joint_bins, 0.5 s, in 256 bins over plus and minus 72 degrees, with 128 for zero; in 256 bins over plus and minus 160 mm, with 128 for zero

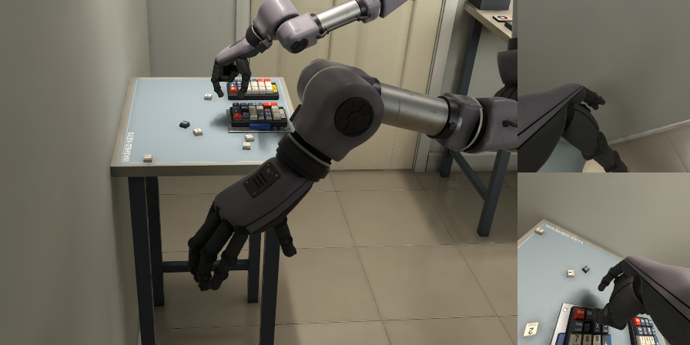R joints -37 10 112 -22 -49 55, 252 -373 85, 0 0 -100, 81 -59 0, 19, tips 15 23 125, 23 70 125, 5 44 74, -11 40 66, -27 37 59. L joints 1 25 109 21 -71 8, 485 384 213, 0 0 -100, -100 0 0, 96, tips 15 12 123, 26 -105 124, 5 -106 125, -16 -106 122, -40 -102 103. Torso joints 627. Base. Camera 700 963 700, -32 -80 -51, -94 35 4

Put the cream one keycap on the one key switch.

127 130 128 128 128 129 49 128 128 128 128 128 128 128 128 128 128 128 128 128 128 128 127 127 129 127 128 128 255 128 128 128 128 128 128 128 128 128 128 128 128 128 128 128 128 165 170 128
